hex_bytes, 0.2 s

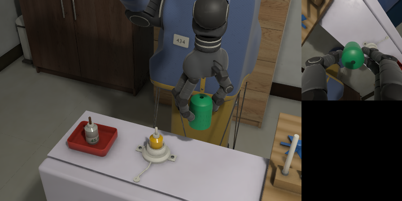R 129 591 755, 0 100 0, -95 0 -32, 50, tips 0 -36 176, 15 37 178, -15 36 178. Camera 1671, 0 60 80, 100 0 0

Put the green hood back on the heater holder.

77A9CC72A7EB7FF740C4E800800800800800800800800800
